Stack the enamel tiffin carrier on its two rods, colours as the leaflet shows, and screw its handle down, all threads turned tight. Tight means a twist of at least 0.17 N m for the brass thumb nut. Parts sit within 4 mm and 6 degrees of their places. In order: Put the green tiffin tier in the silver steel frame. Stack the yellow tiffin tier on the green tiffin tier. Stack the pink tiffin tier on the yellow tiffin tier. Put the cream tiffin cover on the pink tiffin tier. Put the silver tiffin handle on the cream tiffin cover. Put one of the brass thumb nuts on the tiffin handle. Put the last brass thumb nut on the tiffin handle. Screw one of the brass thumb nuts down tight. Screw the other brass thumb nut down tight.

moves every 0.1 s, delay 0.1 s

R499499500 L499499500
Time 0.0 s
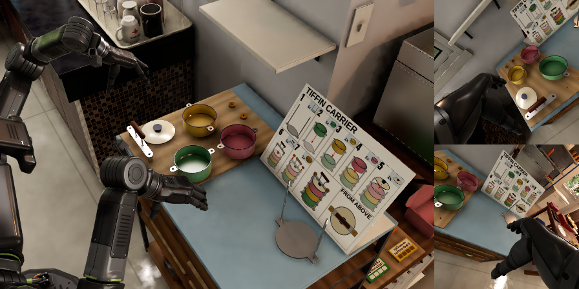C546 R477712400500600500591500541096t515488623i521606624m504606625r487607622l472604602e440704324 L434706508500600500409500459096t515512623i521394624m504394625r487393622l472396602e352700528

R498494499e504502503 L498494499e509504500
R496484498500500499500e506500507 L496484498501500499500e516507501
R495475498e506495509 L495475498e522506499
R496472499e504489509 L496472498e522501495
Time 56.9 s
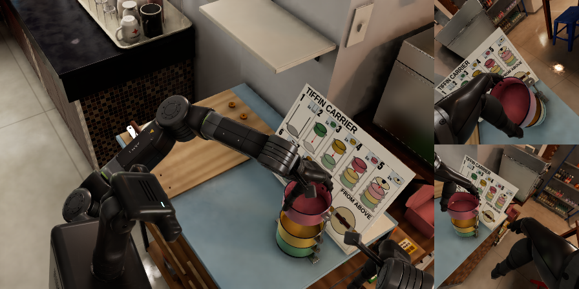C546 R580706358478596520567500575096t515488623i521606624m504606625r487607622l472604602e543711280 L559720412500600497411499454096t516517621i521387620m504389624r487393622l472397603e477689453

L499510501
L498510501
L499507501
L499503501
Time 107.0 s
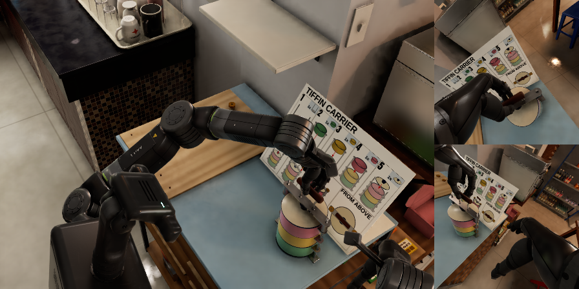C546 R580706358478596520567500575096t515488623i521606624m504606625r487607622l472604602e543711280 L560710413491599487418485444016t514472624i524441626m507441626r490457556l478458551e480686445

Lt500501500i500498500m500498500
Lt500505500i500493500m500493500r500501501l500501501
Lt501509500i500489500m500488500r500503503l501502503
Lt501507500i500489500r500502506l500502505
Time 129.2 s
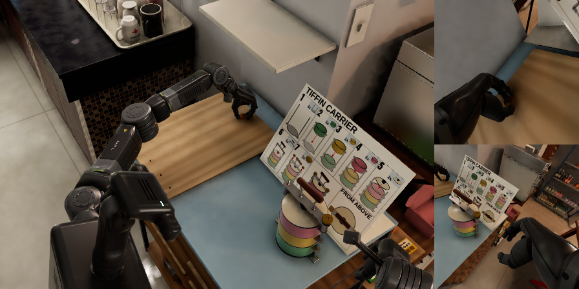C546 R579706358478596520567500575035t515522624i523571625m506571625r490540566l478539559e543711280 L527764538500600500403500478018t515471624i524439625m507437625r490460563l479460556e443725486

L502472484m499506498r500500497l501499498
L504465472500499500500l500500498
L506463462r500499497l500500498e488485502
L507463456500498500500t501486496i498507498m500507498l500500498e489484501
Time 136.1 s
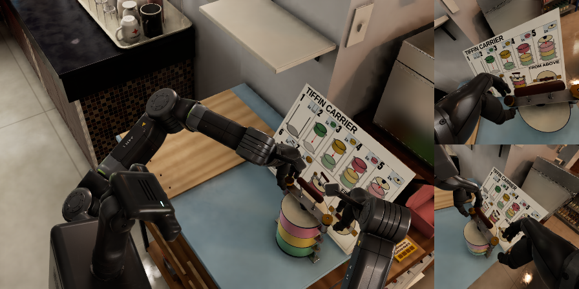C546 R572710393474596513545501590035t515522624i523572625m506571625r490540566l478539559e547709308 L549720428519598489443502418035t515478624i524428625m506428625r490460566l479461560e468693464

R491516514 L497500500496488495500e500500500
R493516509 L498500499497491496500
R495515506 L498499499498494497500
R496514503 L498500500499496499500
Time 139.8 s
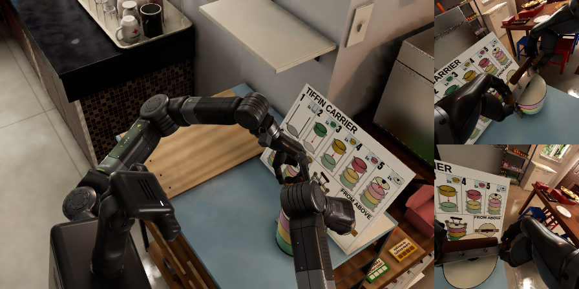C546 R570721398504596529599500485018t514529624i523560625m506563625r490540559l479540553e543699315 L549721428495596472401499515019t516470624i524436625m506436625r491460558l479459553e465710474

R497498499500528500500e486473523 L500498498499528499500i499506498r499499499l500499498e517503488
R498498499t503513497r499501499l500501499 L499498498500510499500
Rt503511498
Rt503508498i499497499m500493497r499502499l500501499 Lm500506498r500498499
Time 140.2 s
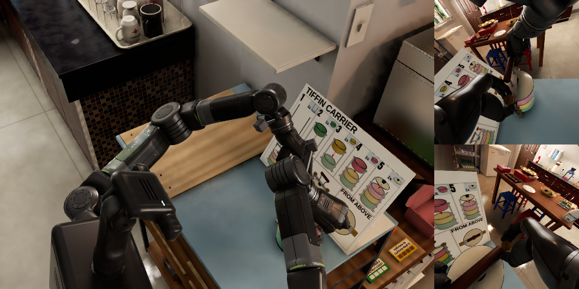C546 R570720398514595526588500453018t514529624i523560625m506564625r490541557l479541551e540692320 L549721428486596474412500547019t516471624i523436625m506437625r490459556l478459551e469711471

Rt502507498m500494498 Lt500488496i499505498m500505498r500499500
Rt501503499i500499499m500497499r501500500 Lt500495499i500502500m500502500
Rt499500500i501500500m500501500r500499501l500500501e498496502 Lt500501500i500499500m500499500r500501500
R498498499500501500500t499499500i500501500 L499498499500501500500t500501500i500499500r500501500
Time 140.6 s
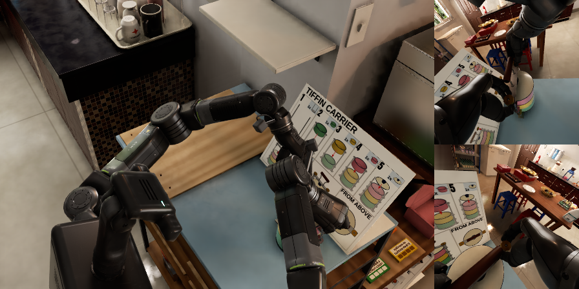C546 R570720398514596526588500453020t515528624i523562625m506564626r490542556l478542551e540692320 L550721428487596474412500547020t516471624i524435625m506436625r490458556l478458551e469711471

R498498499500500500500t499498500i500501500m500501500 L499498499500500500500t500502500i500498500m500498500
R500499499500484500500t500497500i499502500m500502500 L498499499500484500500t500502500i500498500m500498500
R501499498500463500500t500495500i500504500m500504499l501499500 L497500500501463500500t500504500i500496500m500496500
R501499497500450500500t501497500i500507500m500504499r500498503l500500501 L495499499501450500500t500503500i500498500r500500501l500500501
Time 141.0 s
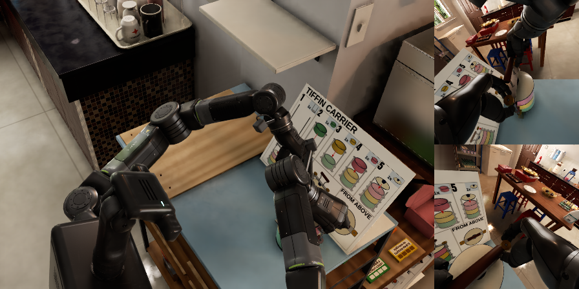C546 R570720398510596527594500466025t514526624i523564625m506567626r490541557l478542552e541693314 L549721428490596473406500534025t516474624i524433625m506434625r490459556l478458551e465710474

R501499497500446500500i500506500r500499506l501498504 L496498497500447500500
R502499498501445500500i500503500l500499503 L497499497499445500500i500499500m500499500r500501502l500501501e492475497
R503500499501445500500r500500504 L498500498499445500500m500499500r500502503l500501501
R502499499501444500500l501498503 L497499497500444500500r500501506l501503503
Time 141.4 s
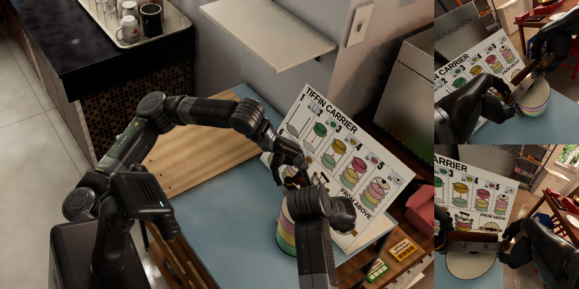C546 R569720398489596526592500538032t515524624i523570625m506571625r490540562l478540555e545702300 L549721428511596473408500462030t516476624i524431625m506431625r490459558l478459552e460701474

R502500500500444500500r500500502 L497500497500444500500t499501500m500499500l501501505e523470470
R502499501501453500500r500500502l501499503 L498499497501453500500r500500503l500500504
R500499501501473500500 L499498498501473500500r500500502l500500503
R498498500501490500500r500500501 L498498499500490500500r500500502l501501502
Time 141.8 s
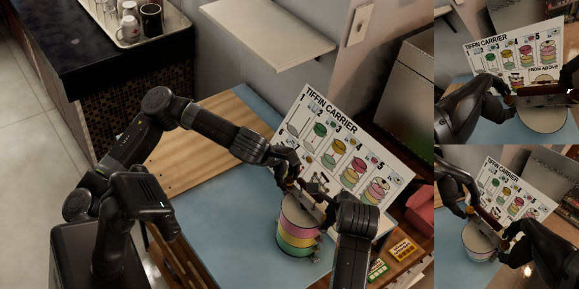C546 R570720398474596513547500588032t515523624i524570625m506571625r490540565l479538558e547709304 L549721427526596487453501412032t515477624i524430625m506430625r490460563l478460556e467691464

Rl500501501 L497498500l501501503
Lr500500502
Rm500499500 Lt500499500i500501500m500502500
Rt500504500i500496500m500496500 Lt500495500i500504500m500505500
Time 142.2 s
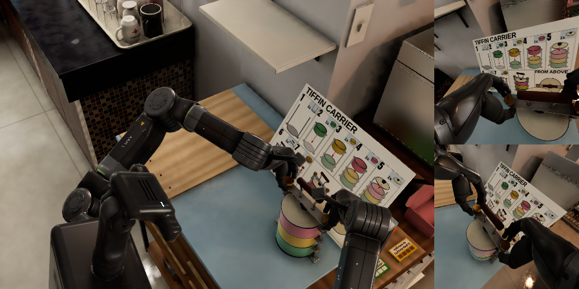C546 R569720398474596513543500590032t515523624i524570625m506571625r490540566l479539559e547710304 L549720427527595488456501410032t515477624i524430625m506430625r490460566l479461559e468691464

Lm500505500
Ri500496500m500496500 Lt500496500i500504500m500505500
Rt500503500i500496500m500496500 Lt500496500i500504500m500505500
Rt500503500i500496500m500496500 Lt500496500i500505500m500500499
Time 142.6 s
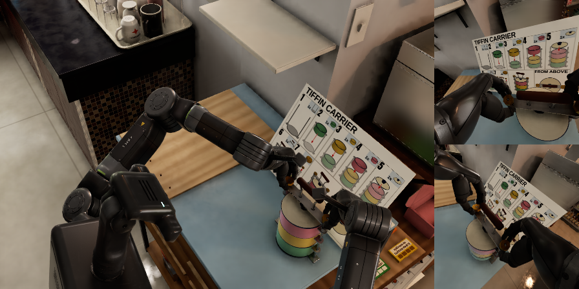C546 R570720398474596513543500590025t515527624i524566625m506567625r490540566l479539559e547710304 L549720427527596487456500410024t515472624i524434625m506434626r490460566l479461560e468691464

Ri500496500m500496500 Lt500499500i500499500m500500499
Rt500498500i500496500m500501500 Lt500496499i500502499m500504498
Rt500504499i500498499m500498499 Lt501491497i499505498m500507498r500500497l500500498
Rt501511498i499496499m500495498r500501498l500500498 Lt501490497m500507498l501500497
R499498499500502500500t501514497i499495498m500493498r500500497l501500497 L499499500500501500500r500500497
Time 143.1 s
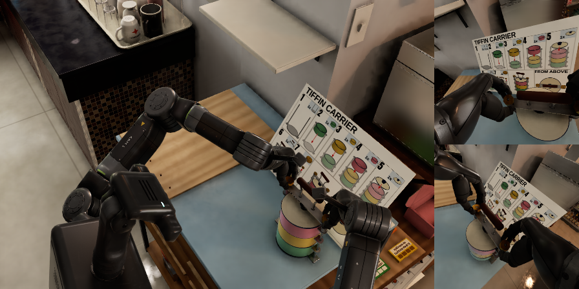C546 R570720398474596513543500590020t515528624i524563625m506564625r490540565l479539559e547710304 L549721428527596487456500410020t515470624i524435625m507436625r490460564l479461558e468691464

R498498499500517500500t501510498i499496499m500495499 L499499500500516500500t501490498i499506499r500500497l501499497
R498499498500536500500t501510497i499494498m500494498r500500497l501501497 L500499501500536500500m499507498r500500497
R497499498500549500500r500500497 L500499502500550500500t501489497r500500497l500500498
R496499499500553500500t501511497m500493497l500500498 L501499502500554500500i499506498r500500497l500500498e481527525
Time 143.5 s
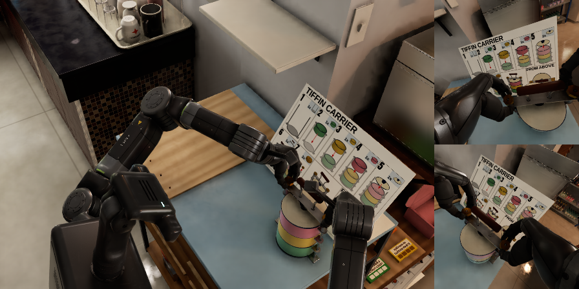C546 R569720398481596522576500565019t515529624i524562625m506564625r490540561l479540555e546705299 L549721428519596478424500435020t516470624i524435625m506436625r491460561l479461555e462698471

R496498499500554500500t501513497i499493498m499492497r500500497l500500498 L501499501500554500500t500488496i499507498m500507498l500500498
R496498499500555500500t502514496m499491497l500500498 L502499500500554500500t500486496i499508498m500508498r500499498l500499498
R496498500500556500500r500501497l500501498 L502499500500555499500r500499498l500499498
R496499501500555500500i499492498l500501498e486472550 L502499499500555499500m500508497
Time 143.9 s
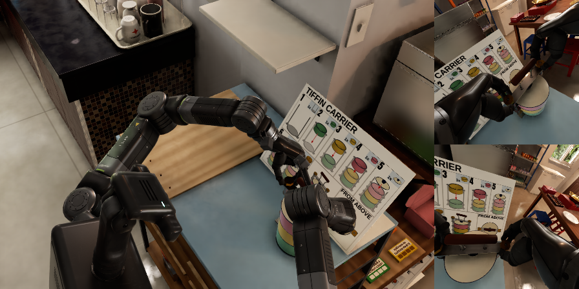C546 R569720398501596530600500495018t514530624i524562625m506564625r490540559l479540553e542695308 L549721428498596471400499505019t515470624i524436625m506437626r491460558l479460552e462707475

R496498500500547500500r500501498e483472546 L501499499499548499500m500507497r499499499l500499499
R497498500499528500500e487482529 L500499498499528499500
hold
Rt503514496i498493498m500491496r500502499l500501499 Lr500498499l500499499
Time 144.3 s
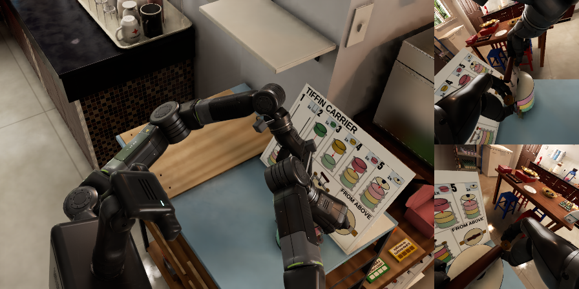C546 R569720398514596526588500453018t514530624i524562625m506564626r490541557l478541551e538687319 L549721428487596473412501547019t515470624i524436625m506437625r490459557l478459551e469711471

R498498499 L498499498501500500500
hold
L499499499
Rt502508498i500496499m500494498 Lt500491498i499504499m500504499
Rt500501500i500499500m500499500e498497501 Lt500498500i500501500m500501500
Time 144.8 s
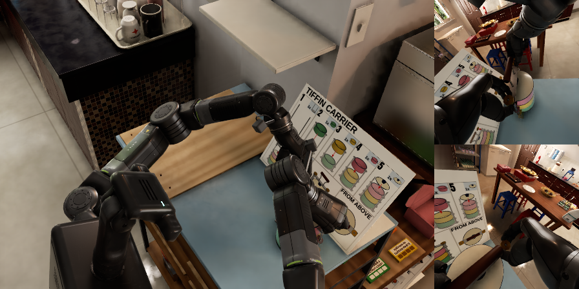C546 R569720398514596525588500453018t514530624i524562626m506564625r490543556l478542551e537687319 L549721428487596474412500547019t515471624i523436625m506437625r490457556l478458551e469711471

R498499499501501500500t500499500i500501500m500501500 Lt500501500i500499500m500499500
Rt500499500i500501500m500501500e496493501 L499499499500501500500t500501500i500498500m500498500
R499499499500493500500t500498500i500502500m500502500 L498499499500493500500t500502500i500498500m500498500
R501499499500473500500t500497500i500502500 L497499499500474500500t500502500i500497500m500497500
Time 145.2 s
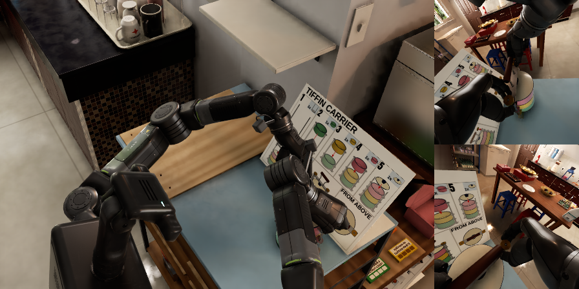C546 R569720398513596526590500455023t514528624i524565626m506567626r490543556l478542551e536685318 L549721428487596474410500545024t515473625i523434626m506435625r490457556l478458551e468711471

R502499498500456500500t500495500i499507499m500504499r500498502l500498502 L496499500500456500500t500504500i500496500m500494500r500502502l500501502e474488515
R502499497500448500500t501496500i500506499m500504499r500499504l500499503e516528456 L496499499500448500500m500494500r500501504l500501503e476480510
R502499497500446500500i500504499m500503499r500497505l501498506 L497498498500446500500m500497500r500503505l501502506e486475501
R503500498500446500500i500501500m500501500r500499506l500500504 L497499497500446500500i500499500r500501506l500501504
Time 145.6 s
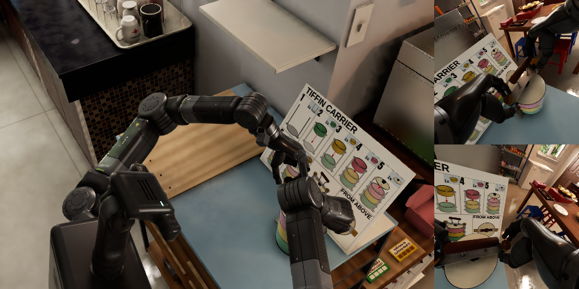C546 R569720398497596528599500511032t514524624i524570625m506571625r490541559l478541553e540690306 L549721428503596471401500490032t515476625i524430626m506429625r490459559l478459553e460706476

R503499499501447500500m500499500l500500502 L498499497500446500500
R502498500501447500500r500501503l500500502 L498498497500447500500m501501500r500499503l500500502
R502498501501447500500r500500502 L498498497500447500500r500500502e525472468
R501499501501460500500r500500502e508524522 L497498497500460500500r500500502
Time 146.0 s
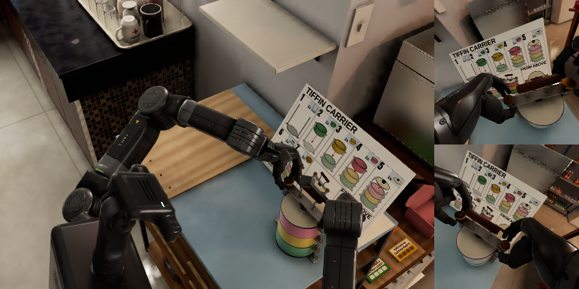C546 R569720397477596517560501580032t515523624i523571625m506570625r490540564l478540557e545704300 L549721428524596482440500420032t515477625i524430626m506430625r490460564l478460557e464693467

R499499501501479500500l500500502 L498498498501479500500l500500502
hold
hold
Rl501499501 L498499500l501501501
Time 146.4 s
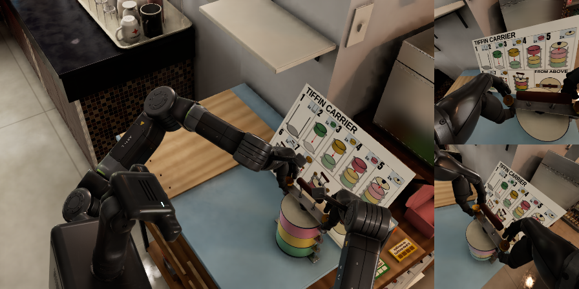C546 R569720398474596513544500590032t515523624i523571625m506570625r490540566l478540559e546708304 L549721427527596488456501410032t515477625i524430626m507430625r490460566l478460559e467690463

hold
Lt500499500i500501500m500501500
Rt500504500i500496500m500496500 Lt500494500i500506500m500505500
hold
Rt500504500i500496500m500495500 Lt500495500i500506500m500505500
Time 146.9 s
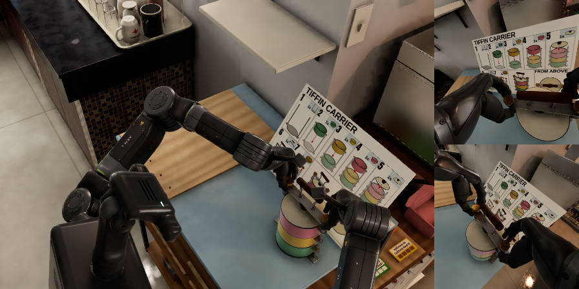C546 R569720398474596513544500590027t515526624i523568625m506568625r490540566l479539560e546708304 L549721427526596488456501410024t515473625i524434626m507434625r490460566l479461560e467690463

Rt500504500i500496500m500495500 Lt500495500i500506500m500505500
Ri500496500 Lt500499500i500502500m500501500
Rt500499500i500496500m500498500 Lt500493498i499504498m499503498r500500499l500500499
Ri500496500m500501500 Lt501487496i499507497m499505497r500500497l500500497
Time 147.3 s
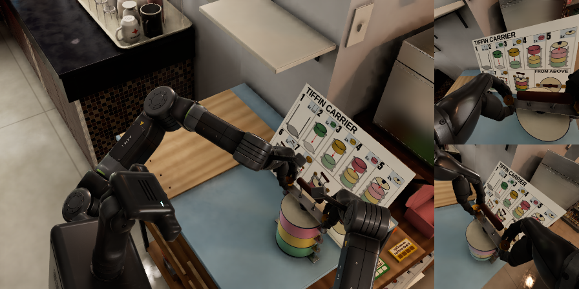C546 R569720398474596513544500590022t515527624i523563625m506565626r490540566l479539560e546708304 L549721428526596488456501410021t515471625i524436626m506435625r490460565l479461559e467690463

Ri500495500 Lt501484495i499509497m499507497l501500497
Rt501506499i500499499m500497499 Lr500500497
Rt501511498i499497499m500494498r500500498l500500498 Lm500507498r500500497l501499497
Rt501508499i499498499m500496499r500500497
R499499499t500508498i499496499m500496499l501500497 Lr500500497
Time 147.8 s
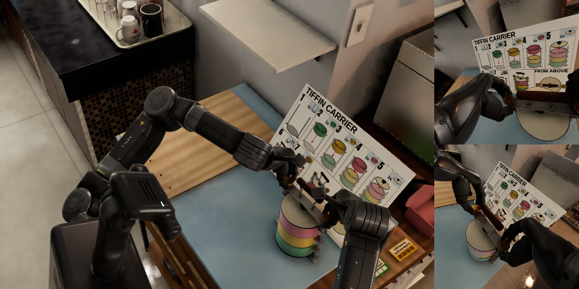C546 R569720398474596513544500590020t515528624i524563625m506564625r490540565l479539559e546708304 L549721427526596488456501410019t515470624i524436625m506436625r490460562l479461556e467690463

R499499499500512500500t500509497m500495498r500500497 L499498500499512500500i498509497r500500497l500500498
R498499498500532500500t500510497i500495498m500494498r500500497l501501497 L500499501499532500500
R497499498500547500500m500493498 L500499502500547500500m500507497r500499498l500500498
R497499499500553500500t501511498i499494499r499500497l500500498 L501498502500553499500e479527527
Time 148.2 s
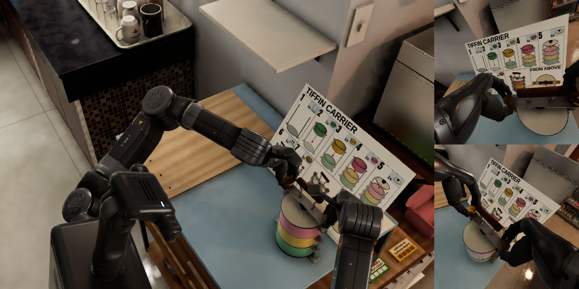C546 R569720398478596519567500574019t515529624i524562625m506564625r491540561l479540555e545705299 L549721428521596480433500426019t515470624i524436625m506436625r491460558l479460553e462696470

R497499500500554500500t502513497i499493498m500491497l500500498 L502498501500554499500
R496499500500554500500t502515496r500501497l500500498 L502498501500553499500t502485496r499499499l500499499
R496499500500553500500r500501498l500501498 L502498500500553499500t502490497i499507498m500504498
R496499500500554500500t503515496m499491496r500501498l500501498 L503498499500554500500r499499499
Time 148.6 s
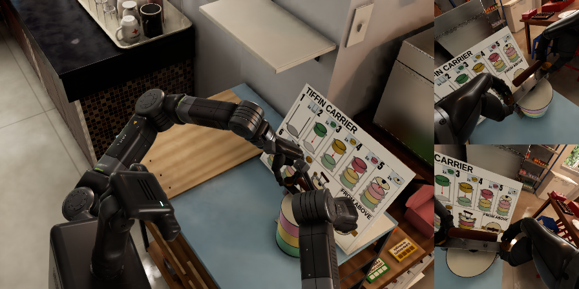C546 R569720398494596529598500519018t514529624i524561625m507564626r490540559l479540553e543696303 L549721428505596472402500481019t515470624i524436625m506437625r490459558l479460552e459704475

R497498501500551500500r500501499e485477550 L502498499500552499500m500504499r500499499l500499499
R497498501500534500500 L501498498499534499500t501487496i499508498
L499498498500514499500t501485496m500504499r500499499
Rt504515496r499501499l500501499 Lt500487496m500503499r500499499
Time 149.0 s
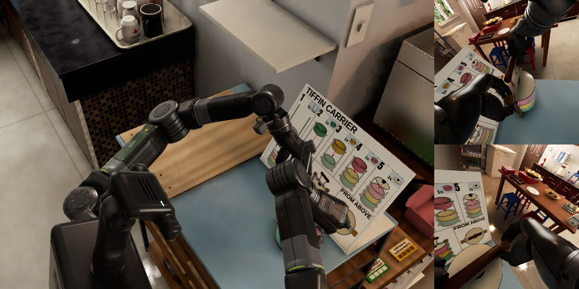C546 R570720398513595527589500455018t514530624i524561625m506564625r490541557l479541552e538688318 L550721428487596474411500545019t516471624i524436625m506437625r490458556l478459551e468710471

R498498499500500500500 Lt500489497i499506498m500502499
Rt503510497i499496499m500493497r499501499 L499498499500500500500t500487497i499507498m500503499
Rt503511497r500501500 Lt501486496i499508498m500504499
Rt502510498 Lt501487497
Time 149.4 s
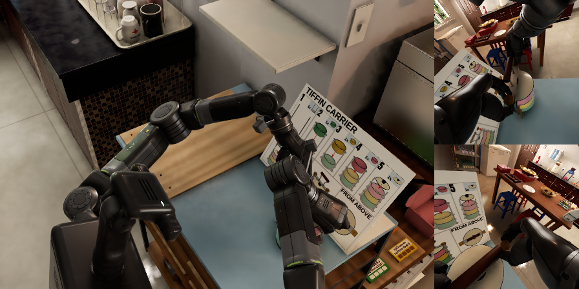C546 R569720398514596526588500453018t515530624i524562625m506564625r490542556l478542551e538688319 L549721428487596474412500547019t515471624i523436625m506437625r490457556l478458551e468710471

Rt501505499i499498499m500496499 Lt500494498i500504499m500502499
R499499500t499500500i500499500m500499500r500499500e497495502 Lt500501500i500500499m500500499
R499499500500501501500t500499500i500501500m500501500e496494502 L499499499500501500500i500499500m500499500
Rt500498500i500501500m500501500e496494502 Lt500501500i500498500m500498500
R499499499500489500500t500498500i500502500m500502500 L498499499500489500500t500502500i500498500m500498500e492496505
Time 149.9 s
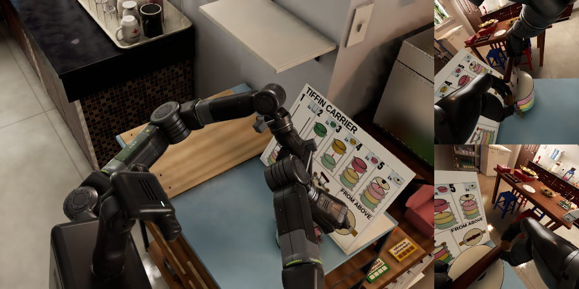C546 R569720398514596526588500452021t514528624i524563625m506566626r490542556l478542551e536685319 L549721428486596474412500547022t515472624i524435625m506436625r490457556l478458551e469711471

R500499499500469500500t500497500i500503500m500502500 L497499499500469500500t500503500i500497500m500497500
R501499497500453500500t500496500i500506500m500504499r500500503l501498502 L496498499500453500500t500504500i500496500m500495500r500501504l500501503
R502500497500448500500m500504499r500499503l501498505e516530457 L496499498500448500500r500501503
R503499497501447500500t501498500r500499507l500499504 L497499498500447500500i500498500r500502507l501502506
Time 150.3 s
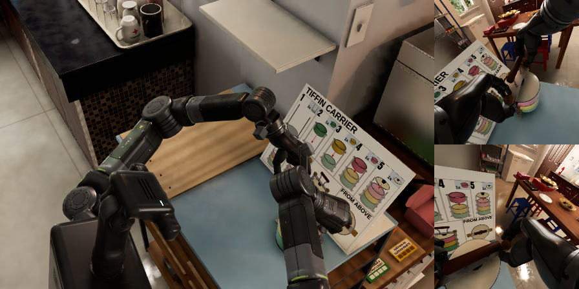C546 R569720398503596528599500487027t514526624i524567625m506569626r490542556l478541551e539688309 L549721428496596471401500513028t515475624i524432625m506432625r490457556l478459551e462707475

R503500498501447500500m500501500l500499503 L498499498500447500500r500501504e498472490
R503498499501447500500m500499500r500500503 L498498497500447500500l500500503
R501498500501448500500r500500502l500500502 L497498496500448500500r500500502l500500502
R501499501501448500500r500500502l500500502e510530518 L497499497500448500500r500500502l500500502e526474467
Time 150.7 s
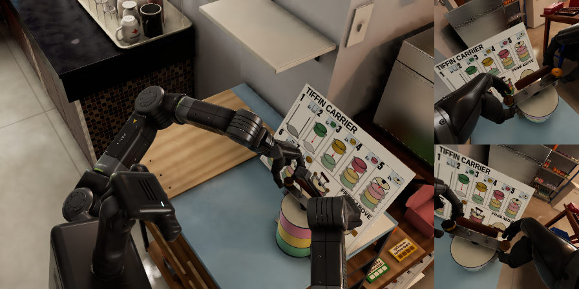C546 R569720398481596522577501564032t515524624i524570625m506571625r490541563l478539556e545703299 L549721428519596477423500437032t515477624i524430625m506430625r490459562l478460557e462694470

R501500501501462500500 L498499498500462500500l501501502
R500500500501481500500r500500502l501500502 L499498499501481500500r500500502
L498498500
Rl501500502
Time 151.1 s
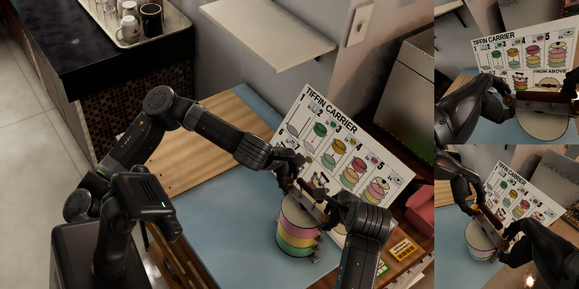C546 R570720398473595513543500590032t515524624i524570625m506571625r490540565l479539558e546708304 L549721427527595488457501410032t515477624i524430625m506430625r490459565l479461559e467689463

hold
Rl500500501
hold
R500500500 L500500500
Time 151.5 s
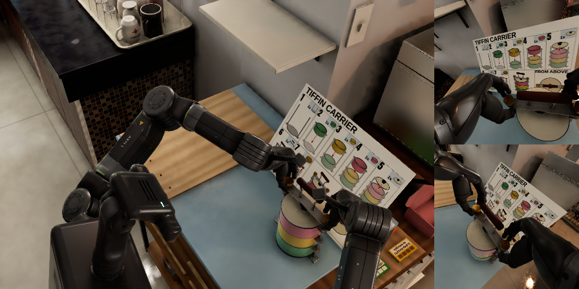C546 R570720397473595513543500590032t515524624i524570625m506571625r490540566l479539560e546708304 L549721427527596488457501410032t515477624i524430625m506430625r490459565l479461559e467689463

hold
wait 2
Rt500504500i500496500m500496500 Lt500496500i500504500m500503501
Rt500505500i500495500m500495500 Lt500494500i500505500m500504501
Ri500495500 Li500505500m500504500
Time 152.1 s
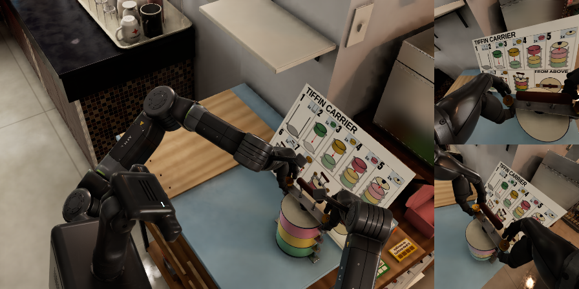C546 R570721397473596513543500590028t515525624i524568625m506569625r490540566l479539560e546708304 L549721427527596488457501410029t515475624i524432625m506431625r490459565l479461559e467690463

Rt500504500i500495500m500495500 Lt500495500i500505500m500506500
Rt500499500i500495500m500495500 Lt501500500i500505500m500506500
Ri499494500m500495500 Lt500499500i500501500m500501500
Rt500505499i499498499m500499499 Lt501493498i499503499m500502498
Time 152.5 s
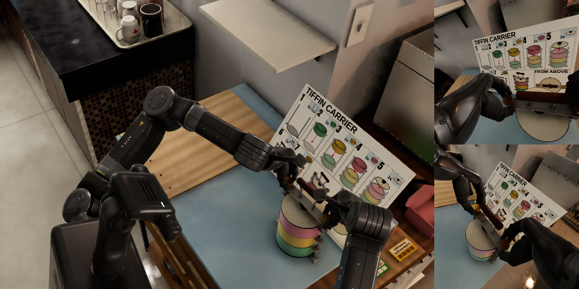C546 R570721398473596513543500590022t515527625i524563626m507564626r490540566l479539560e546708304 L549721428527596488457501410022t515473625i524437626m506436626r490459565l479461559e467689463

Rt501513497i499497498m500497498r500500497l500500498 Lt501485496i499505498m500504497r500500497l500500498
Rt501519495i499495497m499495497l501500497 Lt501482495i499507498m500506497l501500497
Rt501516495i499493498r500500497 Lt501484495
R499499500500506500500i499492498m499493497r500500497l501501497 L499499500500506500500i499508497m500507497r500500497l501499497
